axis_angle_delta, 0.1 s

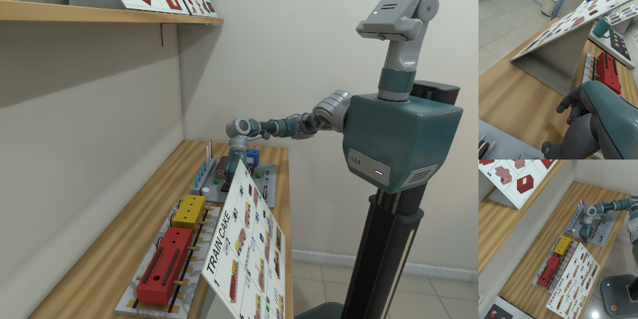R 305 -303 84, -7 11 -99, 55 84 5, 32, tips 15 14 124, 15 78 125, 6 44 74, -10 40 66, -21 39 59. Base. Camera 706 475 615, -40 -81 -43, -90 43 3

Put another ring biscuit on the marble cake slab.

position: -5.6 -1.1 -0.6; rotation: -0.84 0.54 0.00 1.5; gripper: 3.2; thumb: 0.0 0.0 0.0; index: 0.0 0.0 0.0; middle: 0.0 0.0 0.0; ring: 0.0 0.0 -0.1; little: 0.0 0.0 -0.1
base: 0.0 0.0 0.0
